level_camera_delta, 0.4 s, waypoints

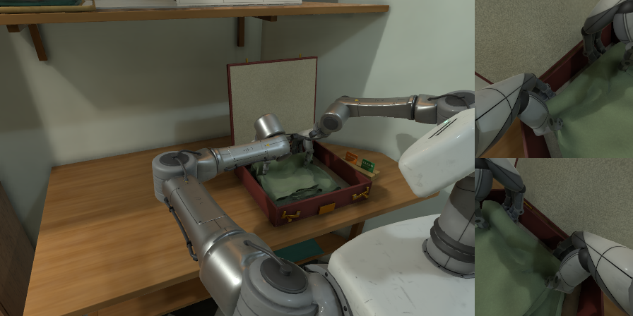R 253 601 987, -1 100 -5, -53 3 85, 31, tips 15 27 134, 25 75 136, 6 75 135, -11 75 132. L 103 600 924, 5 100 -3, 22 -4 -97, 30, tips 15 -28 134, 25 -74 136, 7 -74 136, -12 -75 131. Base. Camera 659, 1 52 86, 100 -1 0

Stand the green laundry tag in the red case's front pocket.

R501475499500500500509t499494500i500505500m500506500r500506500 L499475500500500500510t499506500i500494500m500494500r500494500 B500501499
